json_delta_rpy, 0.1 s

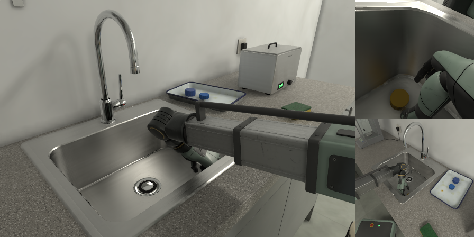R 388 -443 797, -10 -29 -95, -94 33 0, 39, tips 15 10 125, 15 84 126, 6 44 74, -10 40 66. Camera 473 179 1274, 1 -91 -42, -100 -1 -1

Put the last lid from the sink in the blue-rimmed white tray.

{"arm": {"position": {"x": -1.8, "y": -4.3, "z": -9.8}, "grip": 0.38, "thumb": {"thumb_x": 0.0, "thumb_y": 2.7, "thumb_z": 0.0}, "index": {"index_x": 0.0, "index_y": -2.7, "index_z": 0.0}}}
